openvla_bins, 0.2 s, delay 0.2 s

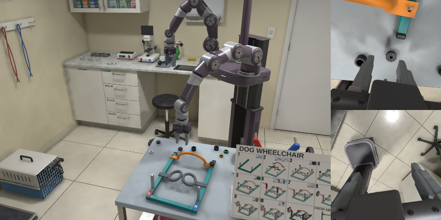R 37 -350 1983, 3 90 44, -47 -38 79, 94. L 96 179 1506, 4 89 45, -92 -14 37, 45. Base. Camera 898, -2 -90 -44

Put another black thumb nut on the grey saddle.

128 128 128 128 128 128 255 126 129 131 128 124 126 123 128 128 128
